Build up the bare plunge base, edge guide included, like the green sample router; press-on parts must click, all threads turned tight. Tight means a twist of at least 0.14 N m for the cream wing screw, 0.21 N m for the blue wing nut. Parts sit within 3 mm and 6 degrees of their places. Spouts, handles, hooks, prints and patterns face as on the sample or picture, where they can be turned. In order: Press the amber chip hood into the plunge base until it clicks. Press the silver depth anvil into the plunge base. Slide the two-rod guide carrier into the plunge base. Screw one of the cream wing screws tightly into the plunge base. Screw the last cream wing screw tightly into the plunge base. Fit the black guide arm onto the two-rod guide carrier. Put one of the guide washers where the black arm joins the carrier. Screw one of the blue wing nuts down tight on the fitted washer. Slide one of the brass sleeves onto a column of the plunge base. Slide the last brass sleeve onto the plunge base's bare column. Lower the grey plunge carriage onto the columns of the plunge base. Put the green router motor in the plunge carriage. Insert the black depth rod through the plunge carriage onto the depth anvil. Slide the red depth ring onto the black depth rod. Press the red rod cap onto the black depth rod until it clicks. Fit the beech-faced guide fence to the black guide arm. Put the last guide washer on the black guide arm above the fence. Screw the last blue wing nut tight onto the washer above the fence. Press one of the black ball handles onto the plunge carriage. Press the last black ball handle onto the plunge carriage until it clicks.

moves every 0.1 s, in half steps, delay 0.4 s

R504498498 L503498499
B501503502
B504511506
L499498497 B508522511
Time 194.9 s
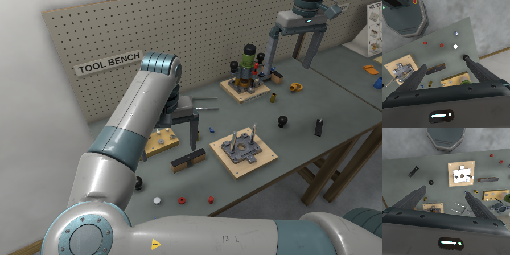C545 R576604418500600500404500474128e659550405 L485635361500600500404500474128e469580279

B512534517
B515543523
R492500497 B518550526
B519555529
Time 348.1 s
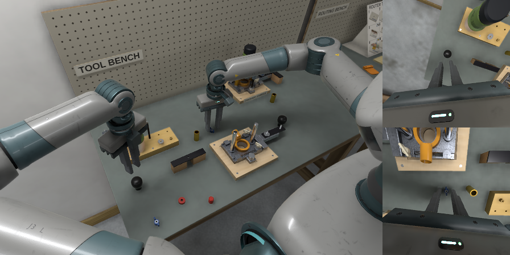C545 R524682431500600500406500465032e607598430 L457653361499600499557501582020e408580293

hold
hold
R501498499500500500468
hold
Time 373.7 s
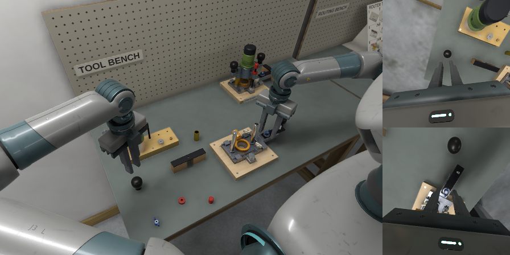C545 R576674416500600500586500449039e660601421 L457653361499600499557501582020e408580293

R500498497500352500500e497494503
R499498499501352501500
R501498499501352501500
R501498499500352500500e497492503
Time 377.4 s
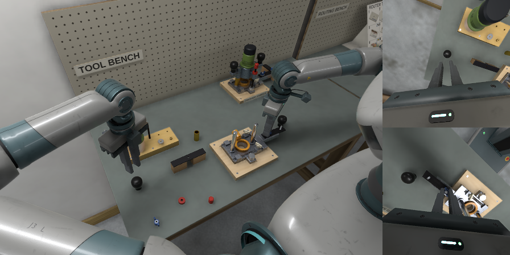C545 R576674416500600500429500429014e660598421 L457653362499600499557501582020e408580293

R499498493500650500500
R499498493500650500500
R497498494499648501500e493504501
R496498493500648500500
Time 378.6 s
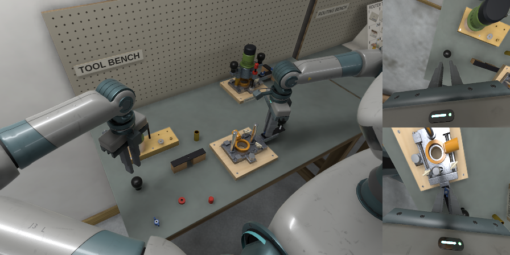C545 R576674416500600500504500600014e661599420 L457653362499600499557501582020e408580293

R499498499500626500500e499502501
R499498499500618500500
R499498499499614499500
R500498497499612499500
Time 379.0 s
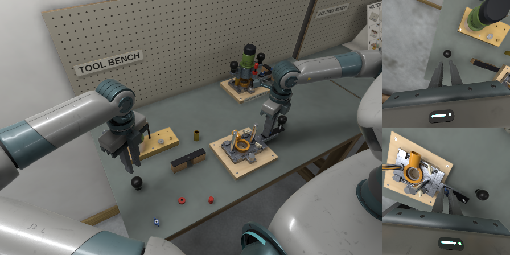C545 R576674416500600500583500556014e661600420 L457653361499600499557501582020e408580293

R500498497499612499500e494502503
R501498499500610500500
R501498499500612500500
R503498497499612499500
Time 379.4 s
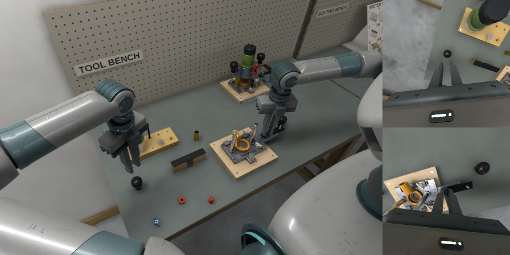C545 R576674416500600500600500492014e660601421 L457653361499600500557501582020e408580293

R501498499499608499500e501502501
R500496497500588500500
R500496497500564500500
R500496497500538500500
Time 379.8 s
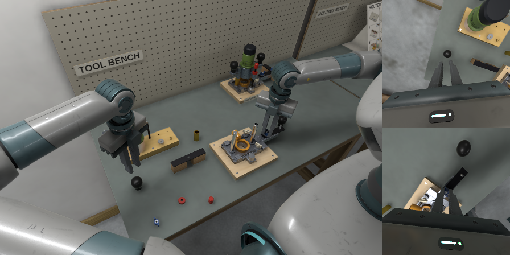C545 R576674416500600500576500435014e660601420 L457653361499600499557501582020e408580293

hold
hold
hold
hold
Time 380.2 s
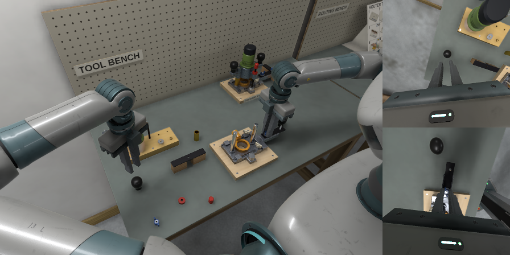C545 R576674416500600500538500407014e660602420 L457653362499600499557501582020e408579293

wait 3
R502494496
hold
hold
R502496496500488500525
R503496497499472499500
R503496497499432499500
R501498499500394500500e499498501
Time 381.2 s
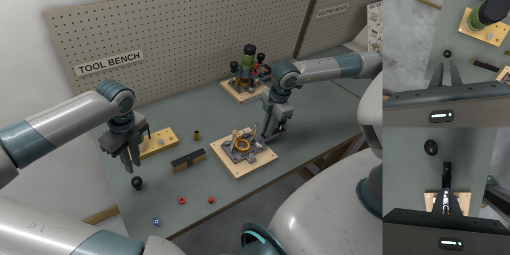C545 R576674416500600500533500406014e661602420 L457653362499600499557501582020e408579293

R501500499499366501500
R501498499499354501500e499492501
R501498499500350500500
R501498499501348501500
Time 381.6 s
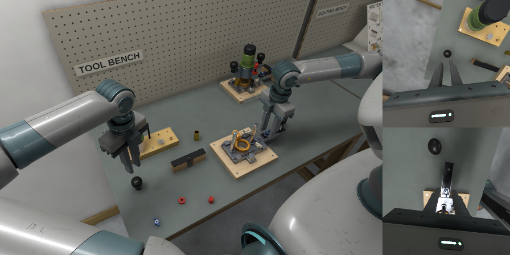C545 R576674416500600500553500415039e660601420 L457653361499600500557501582020e408579293

R500498497501348501500e496496501
R500498497499348501500
R501498499500348500500
R501498499500350500500e501494501
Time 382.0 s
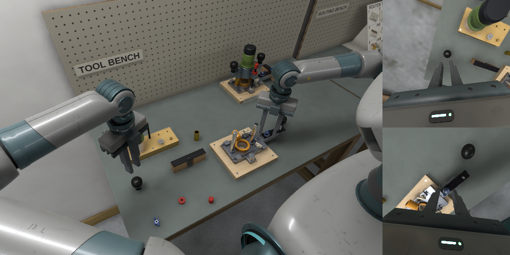C545 R576674416500600499595499470039e661601420 L457653361499600499557501582020e408580293

R501500499500350500500
R501498499499348501500
R500498497499348501500e499496501
R500498497499348501500
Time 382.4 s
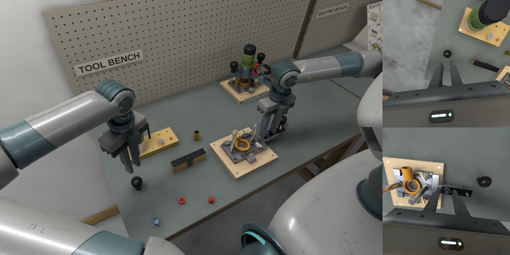C545 R576674416500600500579500561039e660600421 L457653362499600500557501582020e408580293

R500498497501348501500
R500498497501348501500e496496501
R501498499500348500500
R500498500500350500500
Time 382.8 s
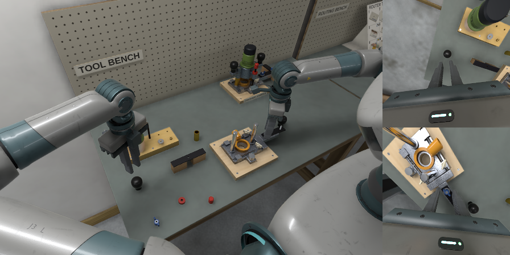C545 R576674416500600499506501600039e660599421 L457653361499600499557501582020e408580293

R500498500500350500500e494494503
R501498499499348501500
R501498499499348501500
R500498497500348500500e494498503
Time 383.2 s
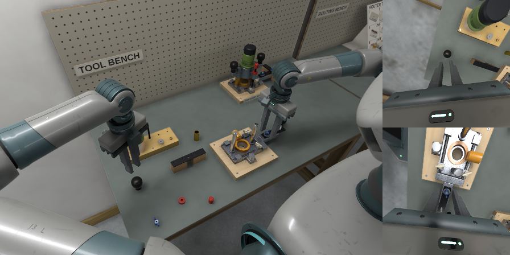C545 R576674416500600500429500570039e660599421 L457653362499600500557501582020e408580293

R500498497500348500500
R500498497500348500500e493496504
R501498499500348500500
R501498499500348500500e500496503
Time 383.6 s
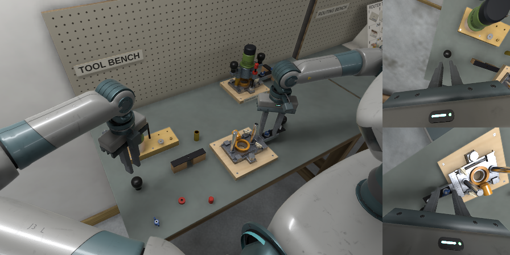C545 R576674416500600499400500493039e661598421 L457653361499600499557501582020e408580293

R501498499501350501500
R501498499500382500500
R500500497500430500500
R500500497500470500500
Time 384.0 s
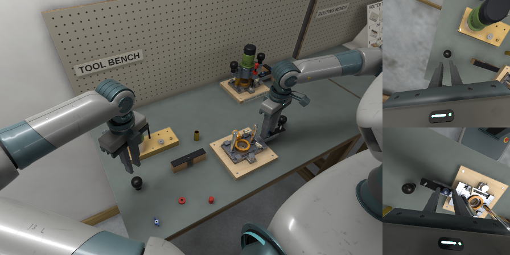C545 R576674416500600499432500427039e660598421 L457653361499600499557501582020e408580293

hold
hold
R501498499
R501498499500500500500
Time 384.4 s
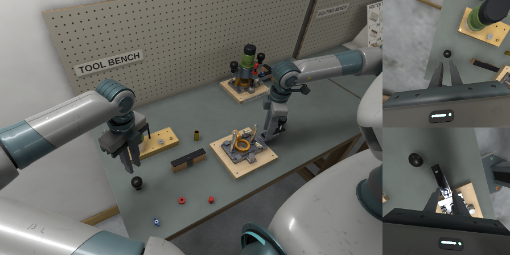C545 R576674416500600500497500400039e660598421 L457653361499600500557501582020e408580293

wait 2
R500498497500510500461
R500498497500524500500e497496503
R499498496500552500500
R499498496500578500500
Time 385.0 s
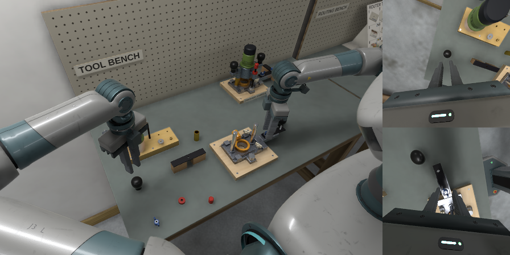C545 R576674416500600500499500400039e660598421 L457653361499600499557501582020e408580293

R499498496500598500500
R499498496500608500500e497500503
R500498497500612500500
R499498499500608500500
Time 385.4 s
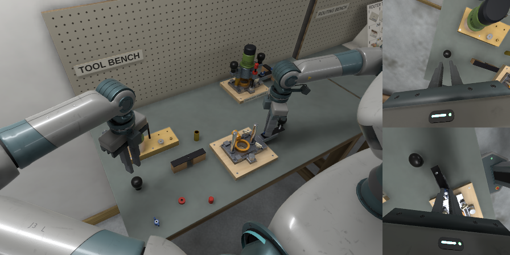C545 R576674416500600500482500402014e660597421 L457653362499600499557501582020e408579293

R499498499501590499500
R500498500501568499500
R501498499500492500500
hold
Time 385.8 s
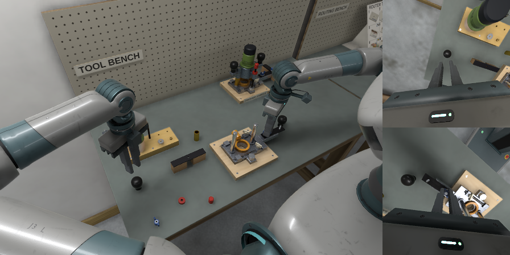C545 R576674416500600499430499428014e661598420 L457653361499600499557501582020e408580293

hold
hold
hold
R502498496500502500514
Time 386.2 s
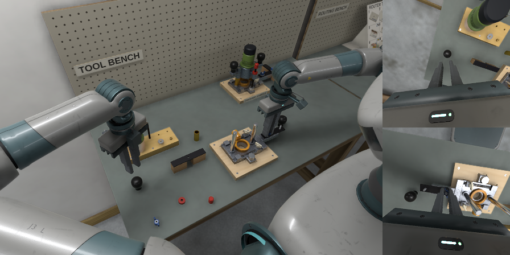C545 R576674416500600499414499448014e661598420 L457653361499600499557501582020e408580293

R502498496500508500500
hold
hold
hold
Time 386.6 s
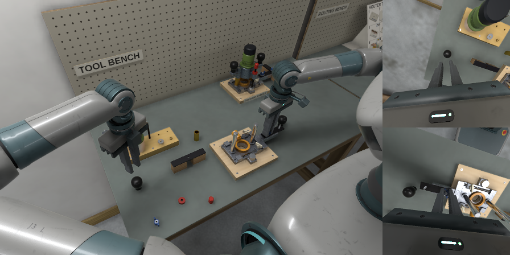C545 R576674416500600499419499442014e661598420 L457653362499600499557501582020e408580293

hold
hold
hold
hold
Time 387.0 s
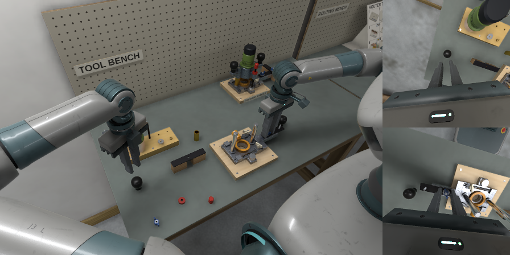C545 R576674416500600499416499445028e661598420 L457653362499600499557501582020e408580293

hold
R499500499
hold
hold
R501500499
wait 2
R501482499500500500509
R501464501500504500500
R510448523500514500500
R521444549500526500500e516472491
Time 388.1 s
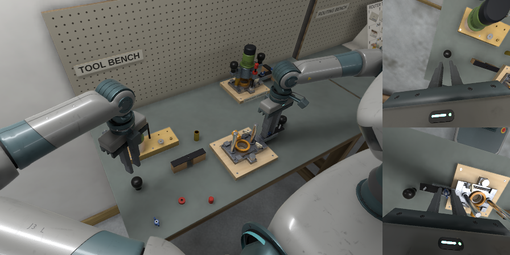C545 R576674416500600499417499445028e661599420 L457653361499600499557501582020e408580293

R531452580500542500500e526474487
R540462602501554499500
R544474615501560499500
R546482621501562499500
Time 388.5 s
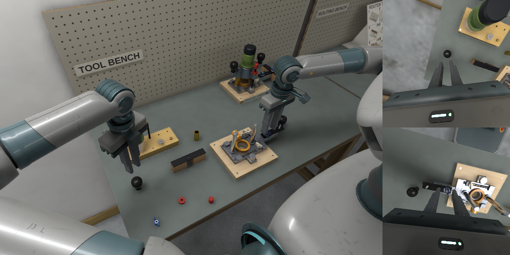C545 R577668419500600499413499450037e663596420 L457653361499600500557501582020e408580293

R548488622501562499500
R548494622503564500500
R548500622503564500500
R548504622503564500500e486502508
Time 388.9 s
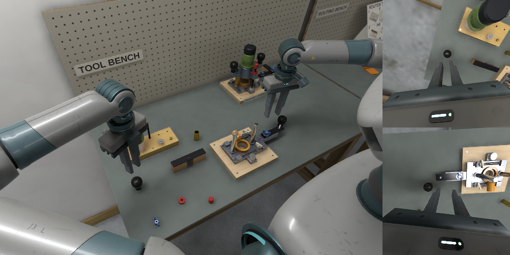C545 R583663434500600499403500475037e666593418 L457653361499600500557501582020e408580293

R546508621501562499500e478502512
R544514615501558499500e470502514
R537520602503552497500
R532524585504544499500
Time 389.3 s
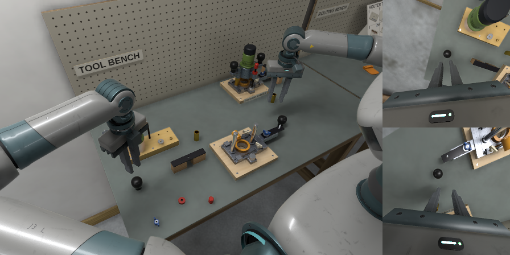C545 R591663457499600499401500516037e667594417 L457653362499600500557501582020e408580293

R523524560504532499500
R516524537503520500500
R509518519
hold
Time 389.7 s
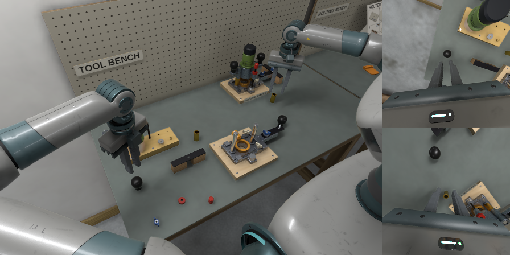C545 R597665473500600499409500542037e664594419 L457653361499600499557501582020e408580293

R499502501501502499500
R499498499
hold
hold
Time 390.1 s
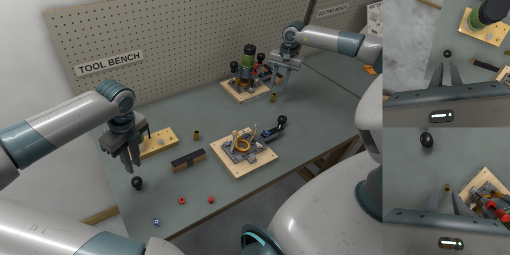C545 R600669480500600500415500553037e661596420 L457653362499600499557501582020e408580293

hold
R497512497
R496526496
R496542496
R496548496501498501500
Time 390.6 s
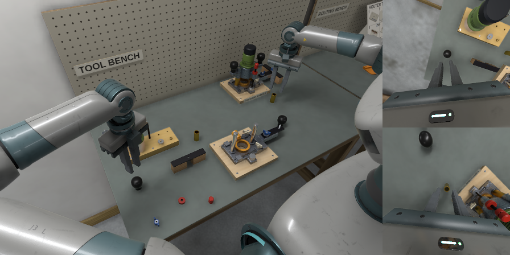C545 R600669480500600500415500553037e661596420 L457653362499600499557501582020e408580293

R497544497
R499532499
R500520497500500500500
R500508497
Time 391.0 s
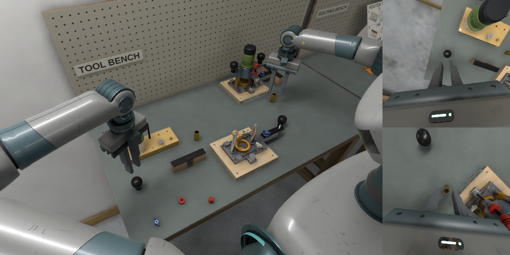C545 R599675480500600500415500553037e660598421 L457653362499600499557501582020e408580293

hold
hold
R500498497500500500463
hold
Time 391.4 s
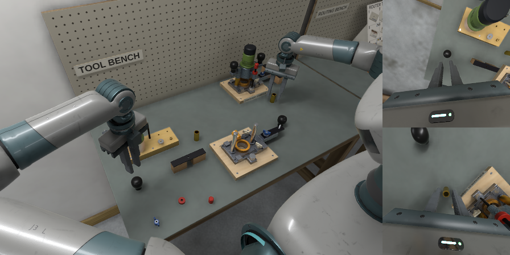C545 R599679480500600500415500552037e660600421 L457653362499600499557501582020e408580293

hold
hold
hold
hold
R496482490500496500500
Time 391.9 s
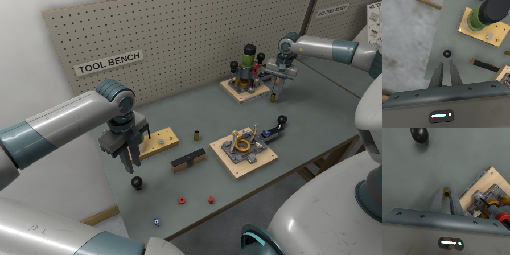C545 R599680480500600500415500552021e660600421 L457653362499600499557501582020e408580293

R489466480500492500500
R476446457500482500500
R466434434500474500500
R454428412500466500500
R447426399500460500500
R443428392499456501500e503468497
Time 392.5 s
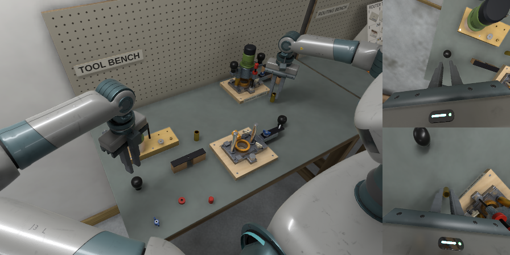C545 R598677478500600500413500550020e661600420 L457653362499600499557501582020e408580293

R441430389499454501500
R441432386497452500500
R438436383499452499500
R438438383499452499500
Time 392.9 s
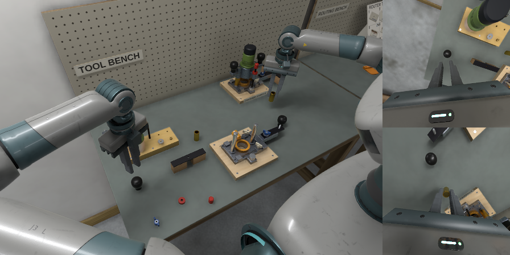C545 R590664462500600501405499530020e664594419 L457653361499600499557501582020e408580293

R438440380497452500500
R438442380497452500500e457466515
R438444380497452500500
R438450380500452500500
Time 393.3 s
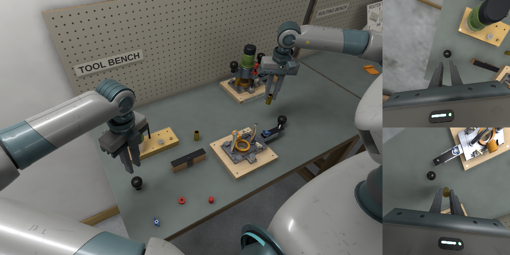C545 R581655447500600501400500507020e663591419 L457653362499600499557501582020e408580293

R439454384500452500500
R443464395499456501500
R451478409497462500500
R467500435497474500500
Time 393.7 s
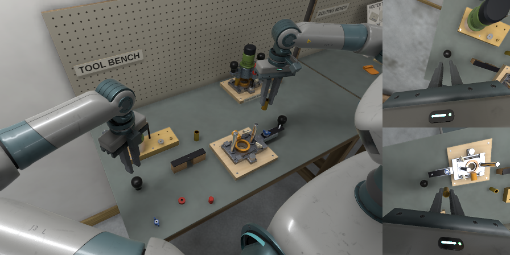C545 R570645425500600501403500477020e654584422 L457653361499600499557501582020e408580293

R480516461
R494518481
R499510493500496500500e494502503
R502502496500498500500e497496500
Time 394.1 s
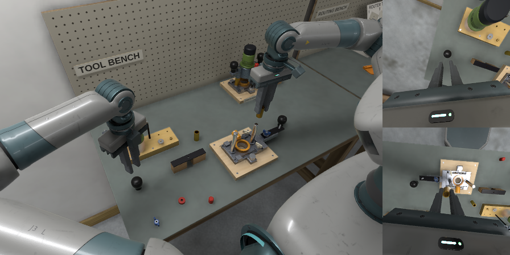C545 R561641410500600501410500456020e645581425 L457653361499600499557501582020e408580293

hold
hold
hold
R501502499
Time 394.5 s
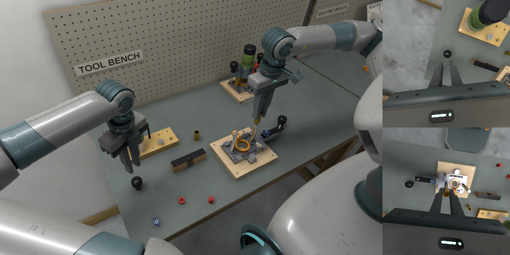C545 R560644408500600500412500453020e643581425 L457653362499600500557501582020e408580293

R501506499
R500510497
R500512497
R500510497
R501510499
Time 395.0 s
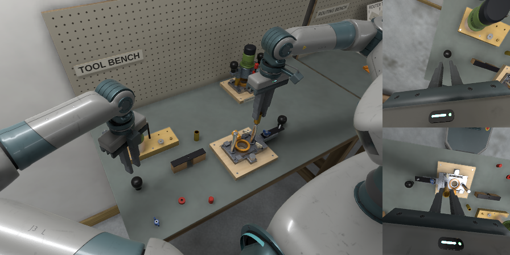C545 R560644408500600500412500453020e643581425 L457653361499600500557501582020e408580293

R503510497
R503508497
hold
hold
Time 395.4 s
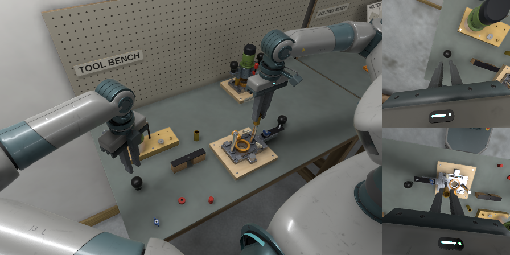C545 R560646408500600500412500453020e643583426 L457653361499600500557501582020e408580293

hold
R501500499
R501514499
R501530499
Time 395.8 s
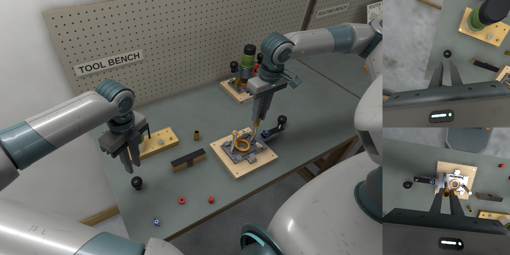C545 R560647408500600500412500453020e643583426 L457653362499600499557501582020e408580293

R501550499
R500564497
R500572497
R500574497e496540504
R500568497e494534503
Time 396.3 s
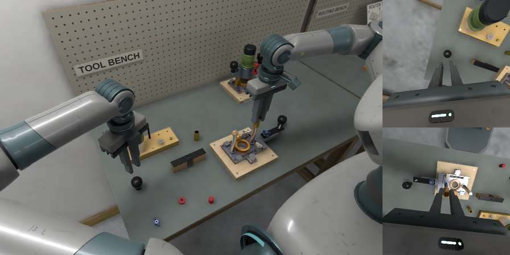C545 R560649408500600500412500453020e643585426 L457653361499600500557501582020e408580293

R500558497
R501544499
R501530499
R501518499
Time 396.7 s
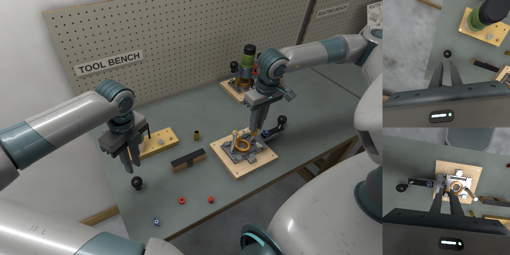C545 R560661408500600500412500453020e643591427 L457653362499600499557501582020e408580293

hold
hold
hold
R500500497500500500517
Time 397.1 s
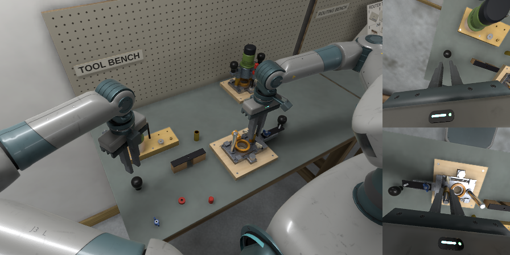C545 R560670408500600500412500453020e643596427 L457653362499600500557501582020e408581292

hold
hold
R501498499
R501488499
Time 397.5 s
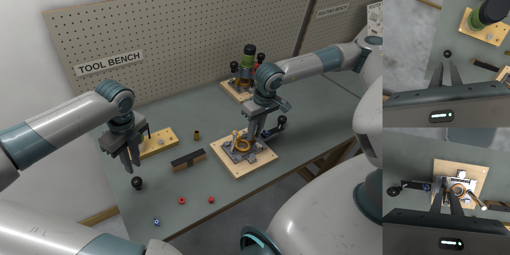C545 R560670408500600500412500453036e643596427 L457653361499600500557501582020e408581292

R501472499
R501448499
R501420499
R501396499
R501378499e499434493
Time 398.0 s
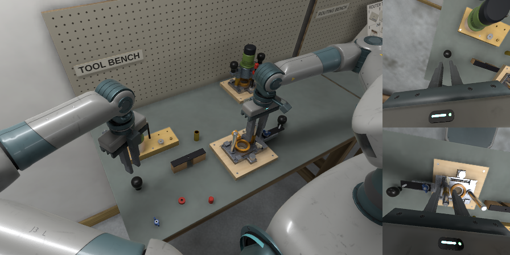C545 R560670408500600500412500453037e643595427 L457653361499600499557501582020e408581292

R484386501500502500500e483434497
R457412507500506500500
R426454514500510500500
R400498522500514500500
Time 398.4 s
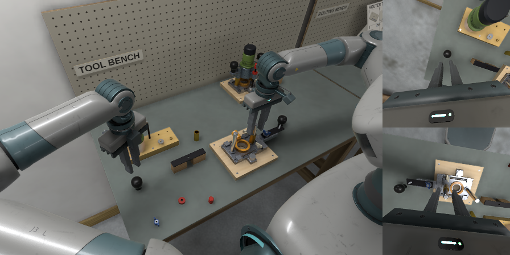C545 R560659408500600500412500453037e643590426 L457653361499600499557501582020e408581292

R386530524500516500500
R382548525500516500500
R382556525501516501500e381528510
R383560524501516501500e384528504
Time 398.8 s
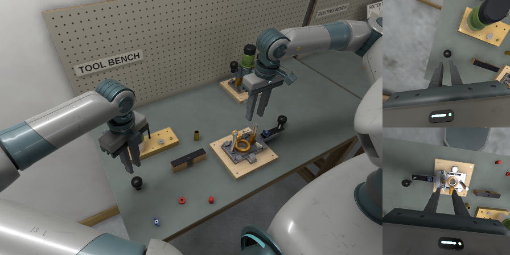C545 R553644410500600500410500456037e634581427 L457653361499600500557501582020e408581293

R386562524501516501500
R389564524501516501500
R397562522501514501500
R412560519503512503500
